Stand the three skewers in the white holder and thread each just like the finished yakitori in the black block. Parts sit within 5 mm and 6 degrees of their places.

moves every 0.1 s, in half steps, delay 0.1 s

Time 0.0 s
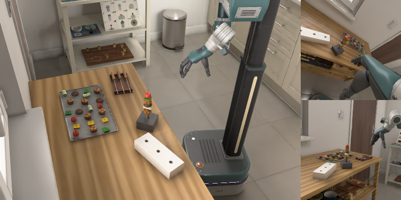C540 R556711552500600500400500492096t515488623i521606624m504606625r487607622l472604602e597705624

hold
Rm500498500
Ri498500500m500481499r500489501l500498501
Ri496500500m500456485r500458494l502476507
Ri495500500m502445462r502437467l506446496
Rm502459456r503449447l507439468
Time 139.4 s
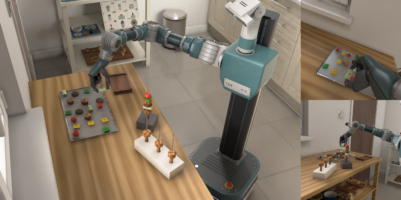C540 R453726546526592470406518472019t515524624i515570625m506544566r490542558l478541553e506699635

R572438429503528486500
R573438427502528488500
R572438429502528488500
R572438429500526487500e491444434
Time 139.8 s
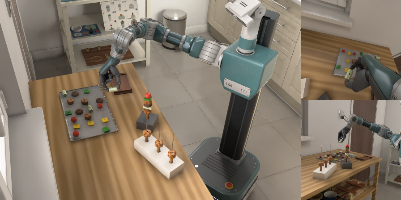C540 R467713531528590467404527492019t515524624i515570625m506544566r490542558l478541553e502690624

R572440429498526487500
R572442429499528489500
R575452426500528494500
R578462425498530499500e509448423
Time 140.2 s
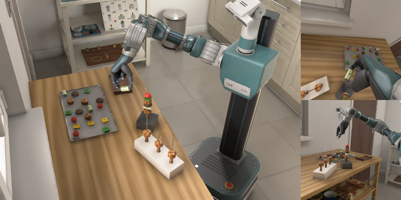C540 R482701517530588462407536510019t515524624i515570625m506544566r490542558l478541553e501679609

R584480425499532508500e516446421
R589492424501532515500e523446411
R590502420504532520500e530450396
R591504418504532520500e543448384
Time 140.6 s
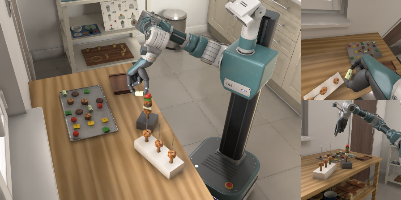C540 R498696501517589458410532531019t515524624i515570625m506544566r490542558l478541553e504667592

R592508419506534519500e566434379
R592508419508534520500e596422378
R591506419510534520500e618430373
R588506420510532520500e619462371
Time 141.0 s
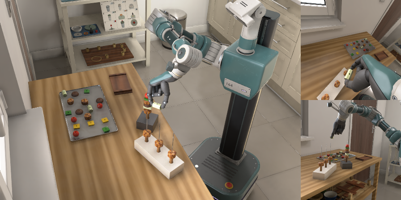C540 R516698484495592461417518553019t515524624i515570625m506544566r490542558l478541553e518654567

R584506425509530516500e606496377
R575506434508526513500e586524389
R556504451507520511500e554540413
R538504468504512508500e529540440
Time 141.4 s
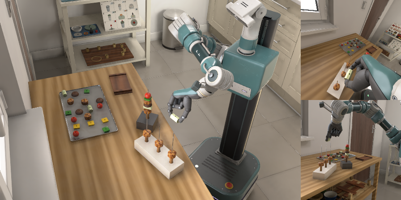C540 R532700469476593472430504571019t515524624i515570625m506544566r490542558l478541553e541650542

R517502487501506503500e510526470
hold
hold
R502500501
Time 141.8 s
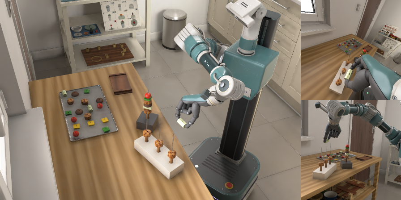C540 R536700465472593476434500576019t515524624i515570625m506544566r490542558l478541553e544656535

hold
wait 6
R501500503
hold
hold
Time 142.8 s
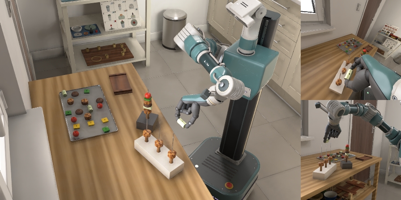C540 R536700465472593475434500575019t515524624i515570625m506544566r490542558l478541553e544656535

hold
R496500499502498501500
R489502494502496501500
R480506489500492500500
R473508487500490500500
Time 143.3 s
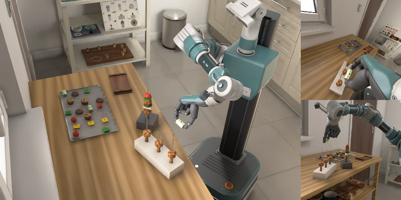C540 R534701464473593475433500574019t515524624i515570625m506544566r490542558l478541553e544656535

R472510489500488500500
R479512489499490502500
R489514494
R497516497
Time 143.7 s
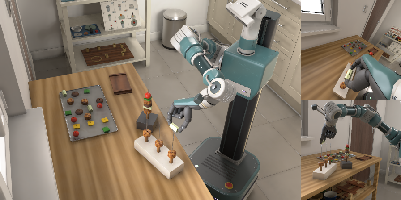C540 R529703461474593473428500569019t515524624i515570625m506544566r490542558l478541553e541658535

R502518501
R502522501e499504497
R502534501
R504546501
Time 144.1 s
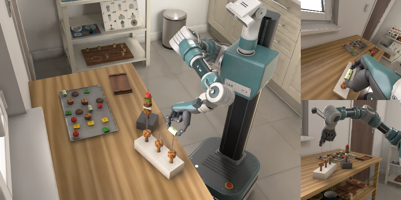C540 R528708461474593473428500569019t515524624i515570625m506544566r490542558l478541553e540659535

R504560501500498500500
R502568501
R501572503
R504570501e492528487
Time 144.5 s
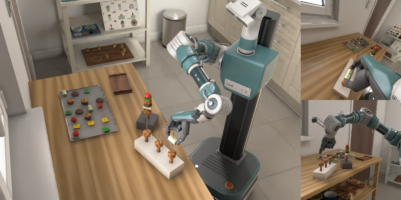C540 R528721461474593473427500569019t515524624i515570625m506544566r490542558l478541553e537663533

R504558501e496524488
R504544501e497520491
R504528501
R504514501
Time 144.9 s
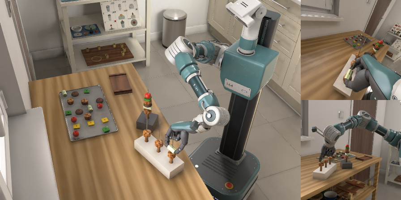C540 R528732461474593473427500569019t515524624i515570625m506544566r490542558l478541553e536668531

hold
R502502501
hold
hold
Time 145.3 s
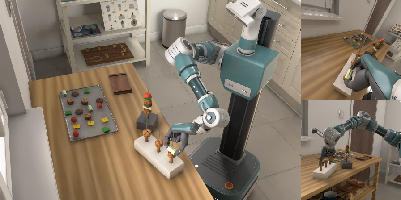C540 R528733461474593473427500569019t515524624i515570625m506544566r490542558l478541553e536669531

hold
Rt500503499i501496499
R502500501t500501500i500499500
Rt500499500i500501500
Rt500499500i500502500
